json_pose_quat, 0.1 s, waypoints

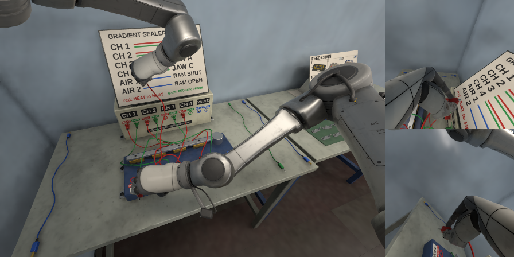R 359 145 153, 23 53 -82, -21 85 49, 1, tips 16 38 134, 18 61 135, 7 48 68, -11 47 60. L 698 174 340, 67 24 -70, 46 -88 13, 2, tips 16 -37 134, 17 -61 136, 7 -49 68, -11 -47 60. Base. Head 0 41. Camera 141 0 585, 75 0 -66, 0 -100 0
{"right": {"position": [0.359, 0.145, 0.153], "rotation": [0.140, -0.069, 0.950, 0.270], "gripper": 0.001, "thumb": [0.016, 0.038, 0.134], "index": [0.018, 0.061, 0.135], "middle": [0.007, 0.048, 0.068], "ring": [-0.011, 0.047, 0.060]}, "left": {"position": [0.698, 0.174, 0.340], "rotation": [0.032, -0.891, -0.242, -0.384], "gripper": 0.002, "thumb": [0.016, -0.037, 0.134], "index": [0.017, -0.061, 0.136], "middle": [0.007, -0.049, 0.068], "ring": [-0.011, -0.047, 0.060]}, "base": [0.000, 0.000, 0.000], "head": [-0.001, 0.721]}

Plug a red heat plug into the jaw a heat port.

{"right": {"position": [0.360, 0.145, 0.153], "gripper": 0.000, "thumb": [0.021, 0.075, 0.115], "index": [0.026, 0.022, 0.112], "middle": [0.007, 0.047, 0.069], "ring": [-0.011, 0.046, 0.061]}, "left": {"position": [0.697, 0.172, 0.340], "rotation": [0.033, -0.890, -0.240, -0.386], "gripper": 0.000, "thumb": [0.018, -0.055, 0.128], "index": [0.020, -0.042, 0.128], "middle": [0.007, -0.049, 0.067]}, "base": [0.000, 0.000, -0.001]}
